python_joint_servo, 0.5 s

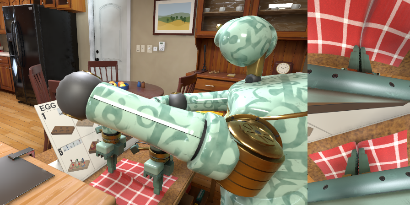R joints 95 -8 -88 59 114 -107 102, 550 88 796, 0 0 -100, -1 -100 0, 4. L joints 124 21 -124 134 104 -69 127, 350 91 793, 0 0 -100, -2 -100 0, 2. Torso joints 194. Base. Camera 97 593 1252, 47 -84 -28, -86 -50 4
right.servo_j([1.665, -0.147, -1.536, 1.037, 1.982, -1.861, 1.788])
right.gripper.move(0.004)
left.servo_j([2.169, 0.374, -2.158, 2.342, 1.807, -1.208, 2.219])
left.gripper.move(0.002)
torso.move(0.194)
base.move(0.000, 0.000, 0.000)

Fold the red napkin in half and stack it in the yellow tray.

right.servo_j([1.708, -0.141, -1.523, 1.059, 2.033, -1.900, 1.821])
right.gripper.move(0.003)
left.servo_j([2.238, 0.391, -2.122, 2.362, 1.908, -1.221, 2.186])
left.gripper.move(0.001)
